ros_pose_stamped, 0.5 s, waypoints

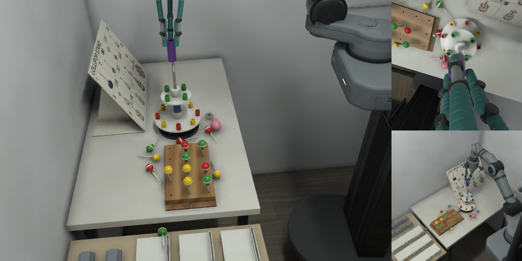R 666 -48 343, 5 17 -98, 92 -40 -2, 25. Base. Camera 512 1086 906, 6 -77 -63, -100 -4 -4
pose: {position: {x: 0.6661, y: -0.0480, z: 0.3432}, orientation: {x: -0.833, y: -0.546, z: -0.070, w: 0.059}}
gripper: {position: 0.0254}
base: {forward: 0.0000, left: 0.0000, turn_left: 0.000}

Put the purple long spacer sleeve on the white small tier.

pose: {position: {x: 0.6651, y: -0.0480, z: 0.3271}, orientation: {x: -0.833, y: -0.546, z: -0.069, w: 0.060}}
gripper: {position: 0.0170}
